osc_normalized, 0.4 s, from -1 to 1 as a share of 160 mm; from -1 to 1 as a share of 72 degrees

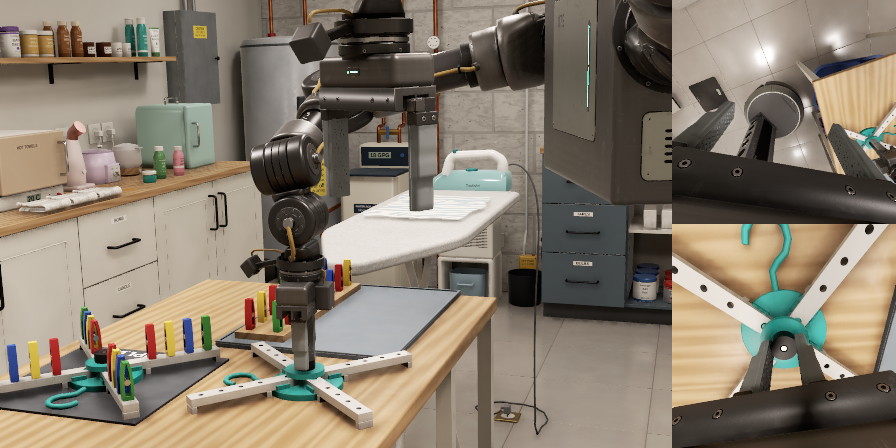R 484 -142 46, 0 0 -100, -22 -98 0, 27. L 382 312 355, 0 0 -100, 60 -80 0, 110. Base. Camera 400 1124 469, 2 -98 -17, -100 -2 -3

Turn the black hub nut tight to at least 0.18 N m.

[-0.003, 0.001, -0.001, 0.000, -0.002, -0.548, 1.00, 0.000, 0.000, 0.000, 0.000, 0.000, 0.000, -1.00, 0.000, 0.000, 0.000]
